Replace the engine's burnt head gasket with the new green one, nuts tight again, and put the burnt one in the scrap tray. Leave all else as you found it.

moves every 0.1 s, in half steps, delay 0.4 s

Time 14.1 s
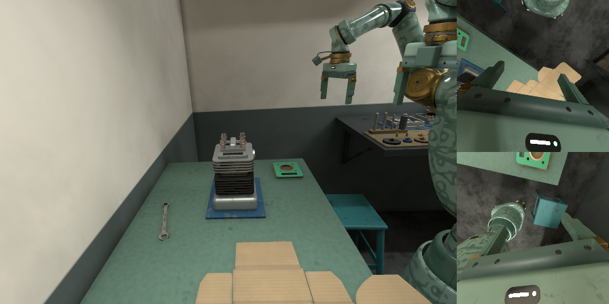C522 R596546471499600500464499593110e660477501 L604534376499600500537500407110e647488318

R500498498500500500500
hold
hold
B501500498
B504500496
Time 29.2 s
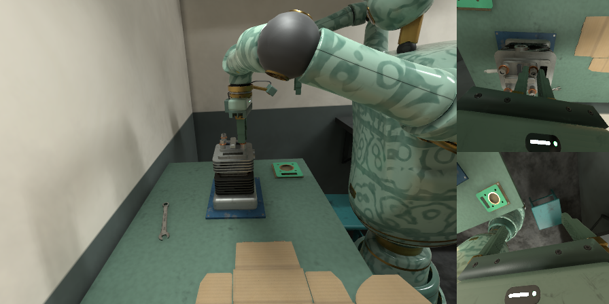C522 R573544514500600501520499598110e643472506 L508562417500600500477500403012e524500347

hold
L502498500500450500500
L502498500500400500500
L502498500500386500500
L502498500500384500500
L502498500500384500500
L502498500500384500500
L502498500500384500500
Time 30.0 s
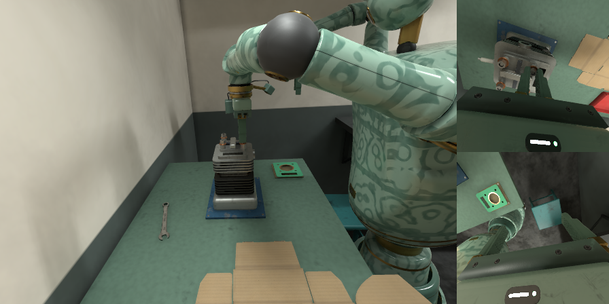C522 R573544514500600501520499598110e643472506 L508562417500600500525500403012e523501347

L502498500500384500500e494514499
L502498500500384500500
L502498500500384500500
L502498500500382500500
L502498500500382500500
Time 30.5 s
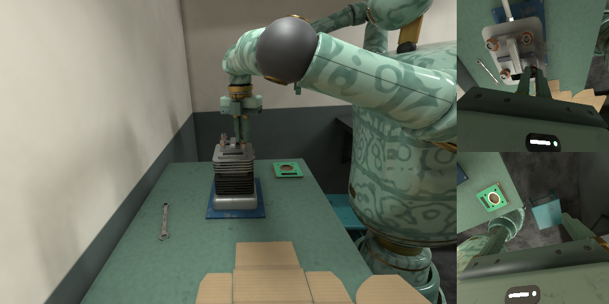C522 R573544514500600501520499598110e643472506 L508562417500600500595500469012e523502346

L502498500500384500500
L502498500500384500500
L502498500500384498500
L502498500500384498500
L500498500500384500500
